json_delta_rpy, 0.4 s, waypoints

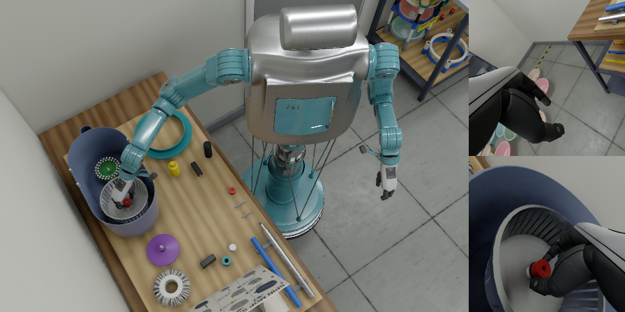R 299 -650 125, -1 -1 -100, 75 -66 0, 19, tips 15 23 125, 15 70 125, 7 43 72. L 319 280 188, 0 0 -100, -99 -13 0, 22, tips 15 -21 124, 15 -72 125, 6 -43 74. Base. Camera 979 -244 1775, -46 0 -89, 3 100 -2

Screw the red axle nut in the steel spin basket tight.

{"right": {"position": {"x": 0.5, "y": -1.1, "z": -0.2}, "rotation": {"roll": 0.5, "pitch": -0.3, "yaw": 39.5}, "grip": 0.12, "thumb": {"thumb_x": 0.0, "thumb_y": 7.0, "thumb_z": 0.0}, "index": {"index_x": 0.0, "index_y": -5.0, "index_z": 0.0}, "middle": {"middle_x": 0.0, "middle_y": 0.0, "middle_z": 2.0}}, "left": {"position": {"x": 0.3, "y": -0.3, "z": 0.2}, "thumb": {"thumb_x": -0.2, "thumb_y": 0.3, "thumb_z": 0.0}, "index": {"index_x": -0.2, "index_y": -0.2, "index_z": 0.0}, "middle": {"middle_x": 0.0, "middle_y": 0.3, "middle_z": -0.2}}}
